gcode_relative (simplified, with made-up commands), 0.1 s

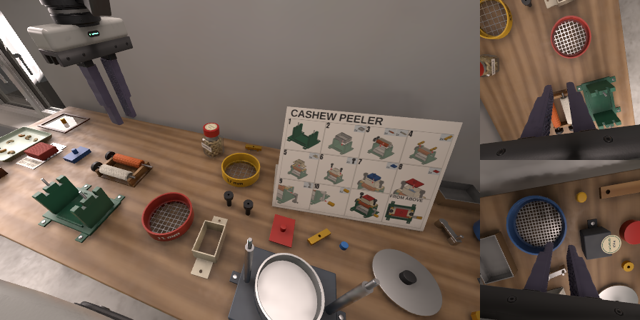R 522 -558 139, -1 1 -100, -94 33 1, 24. L 429 380 303, 0 0 -100, -99 16 0, 24. Base. Head 17 43. Camera 149 24 515, 70 22 -68, 30 -96 0

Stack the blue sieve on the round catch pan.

T1 G91 G1 X0.0 Y-0.1 Z-11.8 A-0.1 B-0.2 C-3.2 S23.6
